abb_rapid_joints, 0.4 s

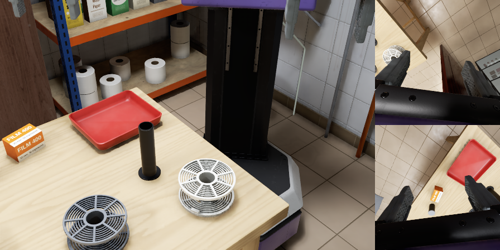R joints 154 65 41 103 74 118 168, 456 -369 221, 0 0 -100, 0 100 0, 94. L joints 148 4 28 75 9 -93 55, 549 111 248, 0 0 -100, 0 100 0, 94. Torso joints 653. Camera 1188 -20 539, -79 -10 -61, -12 99 -1
T_ROB_R: MoveAbsJ [153.6,65.4,40.8,103.0,74.2,118.4,168.1], vmax, fine, tool0;
T_ROB_R: g_MoveTo 94.0;
T_ROB_L: MoveAbsJ [147.6,4.2,28.5,75.2,9.3,-93.0,54.6], vmax, fine, tool0;
T_ROB_L: g_MoveTo 94.0;
Set_torso [653.0];

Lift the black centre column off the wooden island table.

T_ROB_R: MoveAbsJ [152.2,66.0,42.6,103.7,73.8,117.5,165.6], vmax, fine, tool0;
T_ROB_L: MoveAbsJ [147.6,5.0,28.3,76.0,9.7,-90.3,55.4], vmax, fine, tool0;
T_ROB_L: g_MoveTo 65.0;
